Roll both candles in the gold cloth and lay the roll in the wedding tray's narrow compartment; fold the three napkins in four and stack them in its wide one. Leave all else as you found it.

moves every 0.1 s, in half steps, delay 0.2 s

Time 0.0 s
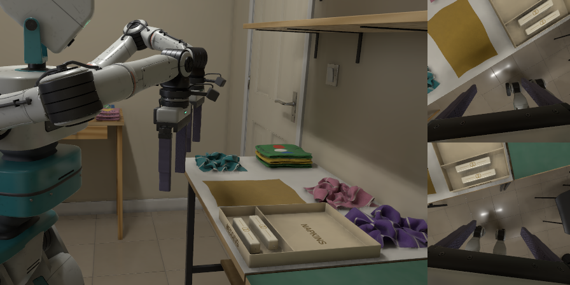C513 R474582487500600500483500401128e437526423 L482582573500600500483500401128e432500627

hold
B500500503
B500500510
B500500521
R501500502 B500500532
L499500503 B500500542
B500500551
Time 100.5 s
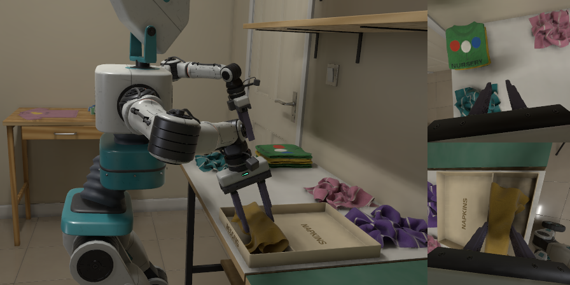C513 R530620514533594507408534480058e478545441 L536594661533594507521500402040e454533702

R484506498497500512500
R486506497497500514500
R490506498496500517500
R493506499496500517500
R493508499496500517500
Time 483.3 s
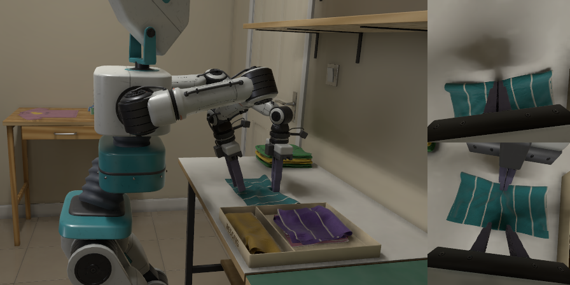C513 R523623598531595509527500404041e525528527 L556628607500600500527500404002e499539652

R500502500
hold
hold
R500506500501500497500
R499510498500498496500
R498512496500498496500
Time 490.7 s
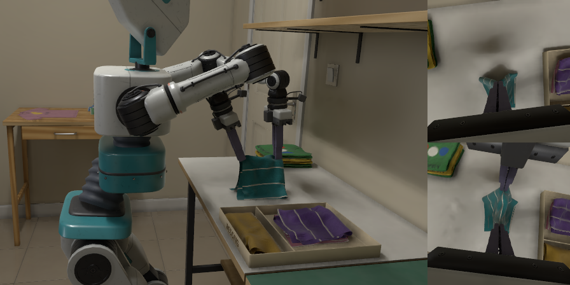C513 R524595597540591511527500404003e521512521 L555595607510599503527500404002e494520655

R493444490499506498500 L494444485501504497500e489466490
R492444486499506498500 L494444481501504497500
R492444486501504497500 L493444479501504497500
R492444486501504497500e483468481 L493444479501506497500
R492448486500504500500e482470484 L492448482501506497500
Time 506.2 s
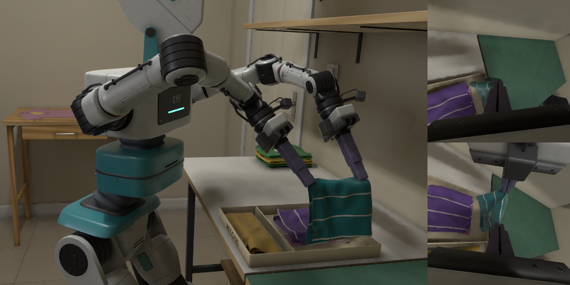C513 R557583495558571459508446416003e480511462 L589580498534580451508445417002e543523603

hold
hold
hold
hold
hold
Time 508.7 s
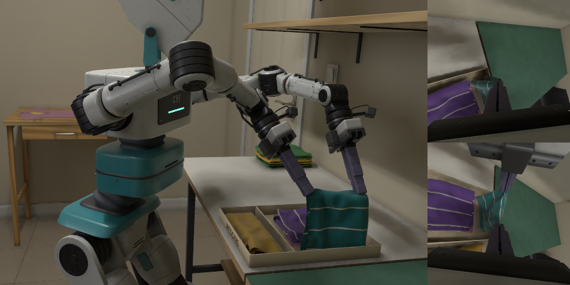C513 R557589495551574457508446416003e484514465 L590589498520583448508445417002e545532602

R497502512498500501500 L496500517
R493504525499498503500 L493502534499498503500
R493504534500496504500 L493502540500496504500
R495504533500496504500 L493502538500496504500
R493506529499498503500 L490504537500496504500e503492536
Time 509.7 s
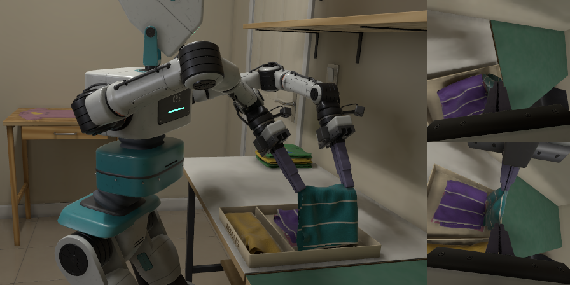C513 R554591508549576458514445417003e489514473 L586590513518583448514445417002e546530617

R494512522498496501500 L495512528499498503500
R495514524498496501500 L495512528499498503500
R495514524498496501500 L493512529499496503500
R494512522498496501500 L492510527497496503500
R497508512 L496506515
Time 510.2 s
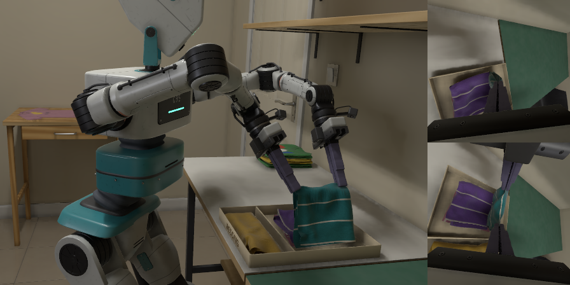C513 R553595514550576458517444419003e491515478 L585593521518583447517445418002e546531626

hold
R500500500
hold
hold
hold
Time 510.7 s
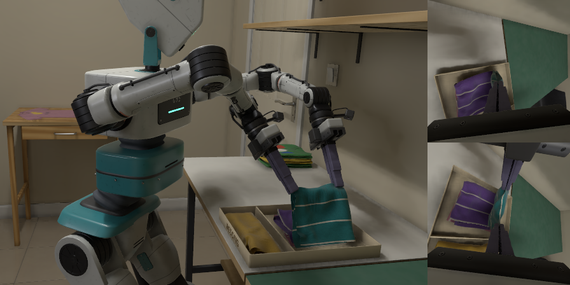C513 R552596517550576459518444419003e493516480 L584594524517583447519444419002e546532630

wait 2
Re505520491
Re508536483
R499504503e510538489 L500504504
R497512514496502502500 L496512517498500501500
R496520526 L495520528496502502500
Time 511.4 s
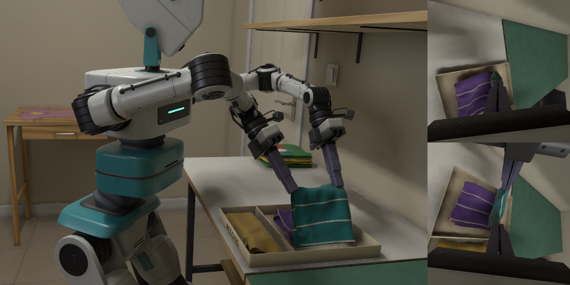C513 R552596517550576459519444419003e493520478 L584594524518583447519444419002e546532630

R494522531496502502500 L494524531496502502500
R493522529497502503500 L493524529496502502500
R492522527497502503500 L495524528496502502500
R495522528496500502500 L496524530
R495522528 L494524527496502502500e492510527
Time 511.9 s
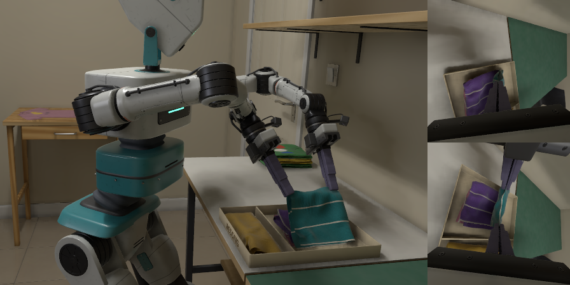C513 R551601524548576455518442421003e497525485 L582600531516581444518442421002e544535638

R494522527498500501500 L495524524e491506526
R495522524497500499500 L495524524496500502500
R495522524497500499500 L496524526
R495522524497500499500 L496524526496502502500
R495522524497500499500 L495524524
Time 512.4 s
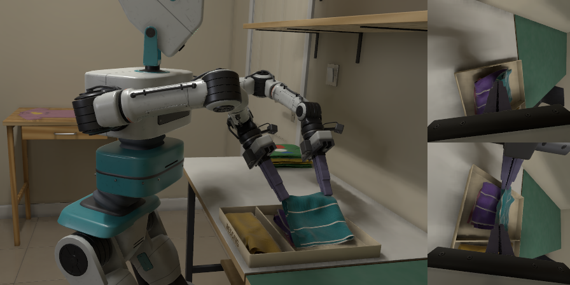C513 R549607531547575453518440422003e500529494 L581606538515580441518440422002e542539645

R496520521 L496522521
R495520519 L495520519
R495520519 L495520518
R496516517 L496518517
R498508510 L498510510
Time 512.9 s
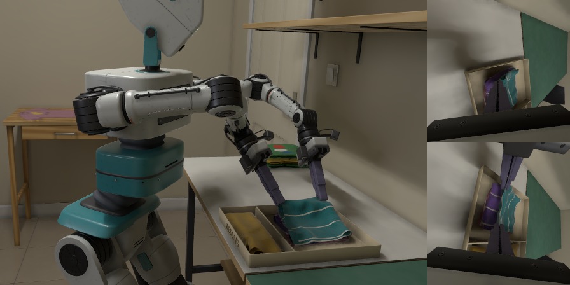C513 R548613537548574452518438423003e502534502 L580613545514579440518439423002e540543652

hold
hold
hold
hold
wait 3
R499502503500500500510 L499500503499500498510
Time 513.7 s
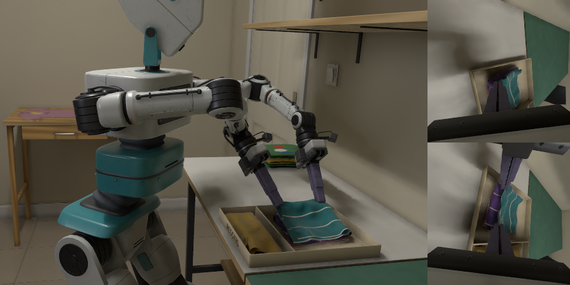C513 R548614539548574452518439423003e502534503 L579614546514579440518439423002e539543653

R498504505500500500511 L500502504499498498512
R498506505e502510504 L498504505
R498502505498500501512e503518501 L498502505498500501504
R497488512e503520501 L498490512
R496478517e502518499 L496478517
R498482512e502526495 L497482512
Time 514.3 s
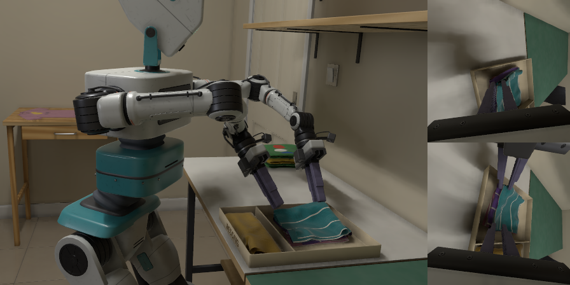C513 R547615540548574452518438423017e503536504 L579615547515579440518438424017e538544654

Re502534490
R500500500500500500503e502536488 L500500500500500500503
R498490505e500516496 L499490507
R496476515500500500505e500500511 L496476515503500501505
R496466517506500499500e499474503 L497466514507500501500
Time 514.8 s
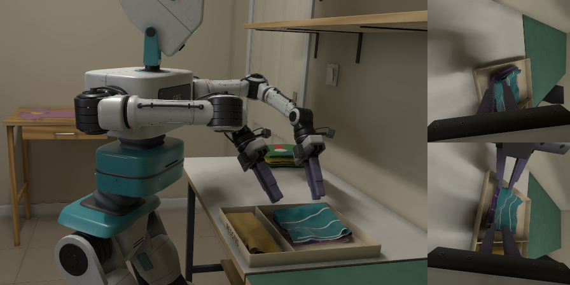C513 R547612542547574452518438423020e503544502 L579611549515578440518438424020e537543657

R500462509514500503505e497456482 L497466508515500504505
R499458503519500505500e495462463 L497464503519500505500
R499460503521500504500e493464464 L500464504519500505500
R500472504514500503500e494472476 L500476504514500503500
hold
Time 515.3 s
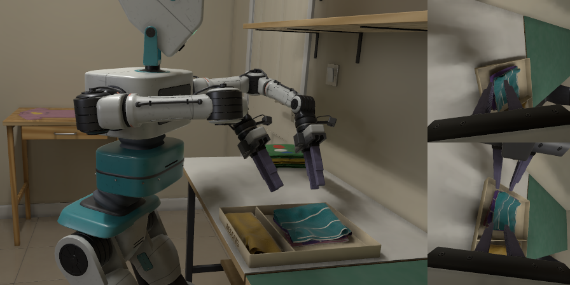C513 R546603545546579459519446418030e503538499 L578603552513584447519446418030e537537655

hold
L500502500
hold
hold
R486490489505500502514e494480481 L482490519504500500514
R473480477510500502528e486462458 L465480539508498499528
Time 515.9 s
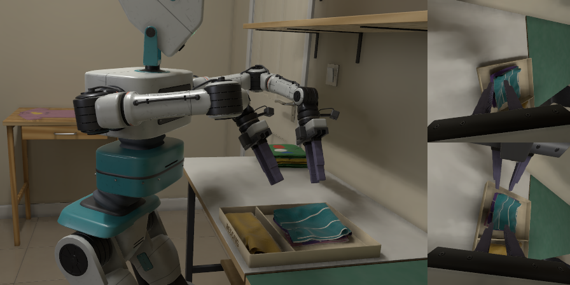C513 R546600545545582464520451415030e502534496 L578600553512587453520451415030e538535653

R466474471512500502500e484468448 L457474547511498495500
R466476471510500502540 L457476547511498495540
R468478472511500504528 L460478548512498497537
R468478472511500504521 L460478548510498498529
R467476473511500504500 L457476547510498498500
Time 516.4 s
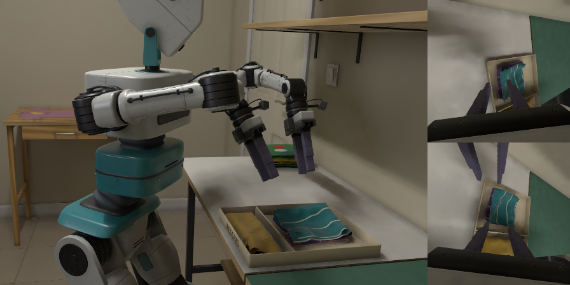C513 R539594539544585471521459411072e498528483 L568595563515590460520457412068e532532662

R467476473511502504513 L457476547512498497514e474488526
R468476472510502502500 L459476546512498497500
R468476472510500502514 L459476546512498497514
R467478473511500504500 L457476547510498498500
R468476472511500504514 L457476547510498498513
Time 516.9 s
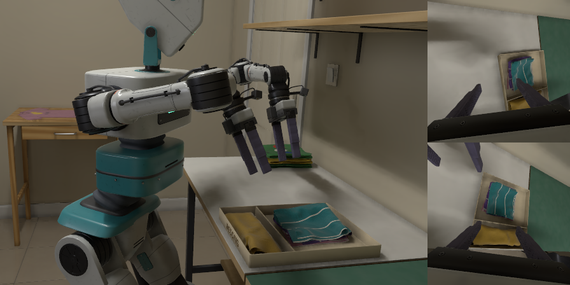C513 R531588532542588479521468408100e493526472 L558589575519593468520465409100e526530669

R468476472510500502500 L457478547513496499500
R470478476510500502500 L462478543513498499500
R482486484 L476486526
hold
R500500500
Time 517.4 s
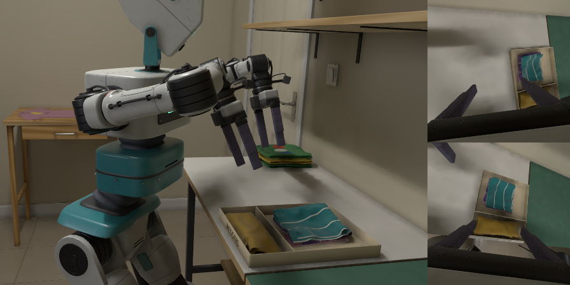C513 R522582525540591489523478405128e484526458 L547582588522595478522473406128e519531675

hold
L500500500
hold
hold
hold
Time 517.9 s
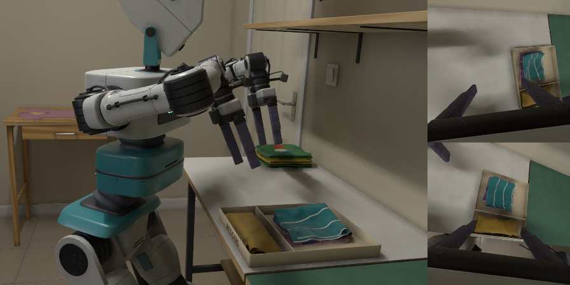C513 R521581524539591489523479405128e484526457 L546582589522595479522474406128e518531676

hold
hold
hold
hold
hold
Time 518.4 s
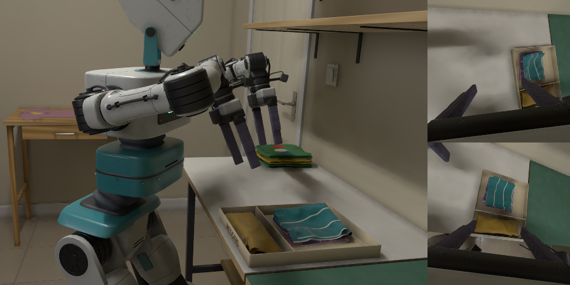C513 R521581524539591489523479405128e484525458 L546582589522595479522474406128e518531676

done
